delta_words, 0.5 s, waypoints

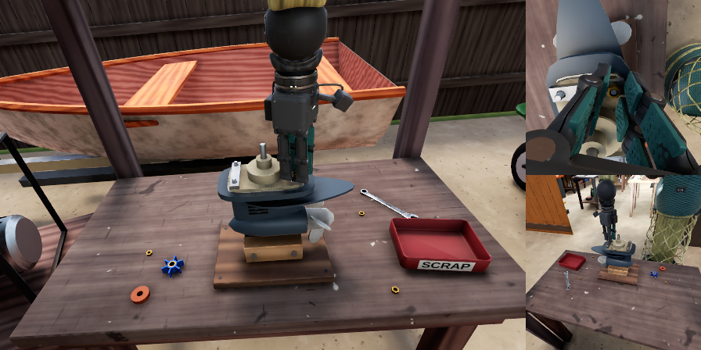R 40 293 446, 0 100 0, -38 0 -92, 18. Base. Camera 553, -4 56 83, 100 7 0

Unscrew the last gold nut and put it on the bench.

R left 1 down 6 away 1 cw 26 close 18 B500500500
